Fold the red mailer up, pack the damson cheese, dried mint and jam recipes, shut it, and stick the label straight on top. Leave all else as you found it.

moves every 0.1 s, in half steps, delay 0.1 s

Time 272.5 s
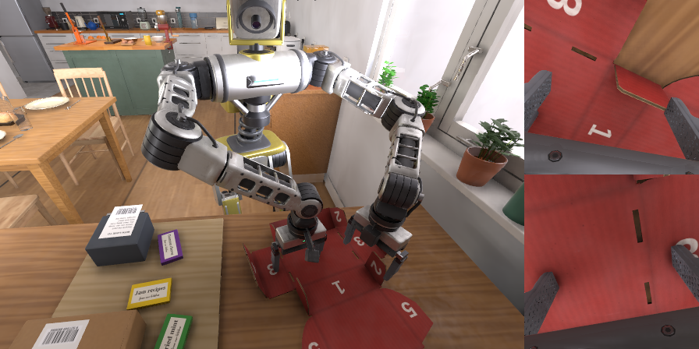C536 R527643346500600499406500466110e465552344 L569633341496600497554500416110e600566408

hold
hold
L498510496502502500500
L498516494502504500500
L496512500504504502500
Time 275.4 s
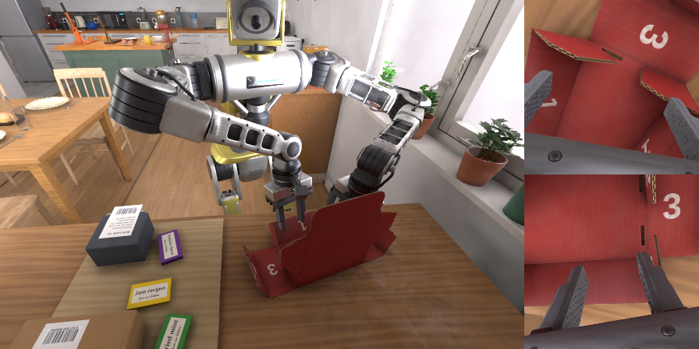C536 R524622361516597481413504450034e458535344 L560627364490599505552510415109e610565417

R522512562476480484483
R521516564476482484500
R522518562476482484488
R526520558476480484500
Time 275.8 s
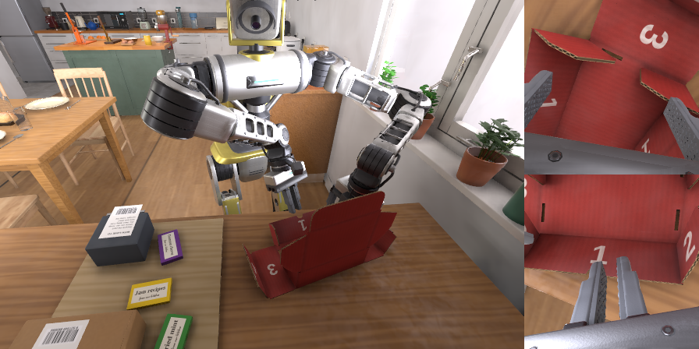C536 R529624375531589467422504437000e469538345 L560627364490599505552510415109e610565417

R530522554478480484500
R536528544478480484500
R540536532480482486500
R536542516486488492500
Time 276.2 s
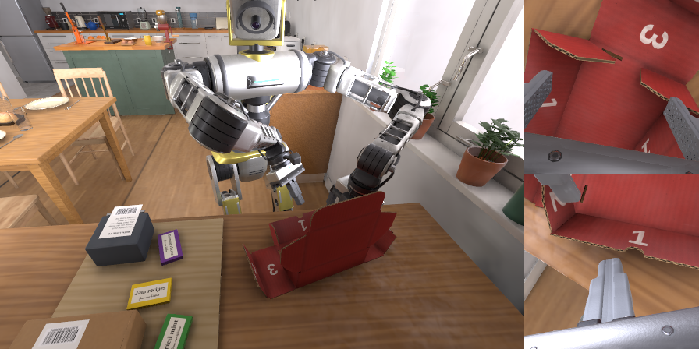C536 R535629387547578458433501426000e484548351 L560627364490599505552510415109e610565417

R528542500494496496500
R516528494
hold
hold
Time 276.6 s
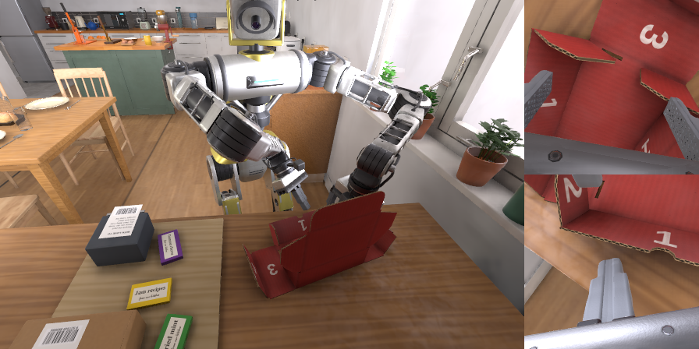C536 R540635388551574456435500424000e491555355 L560627364490599505552510415109e610565417

R500502498
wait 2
R502504496
hold
R502504496
hold
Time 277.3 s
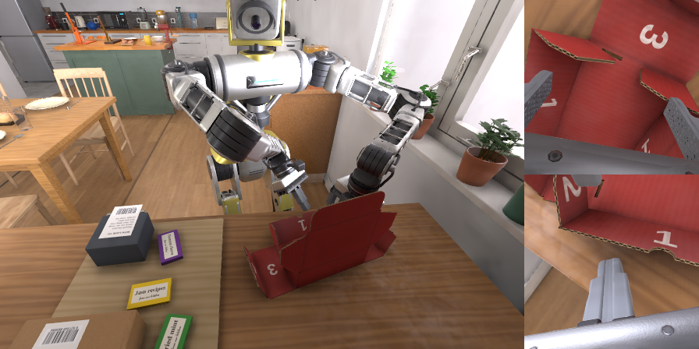C536 R540636388551574456435500424000e491555355 L560627364490599505552510415109e610565417

hold
hold
R508492484500498500500
R514484468500496500500
R516484460
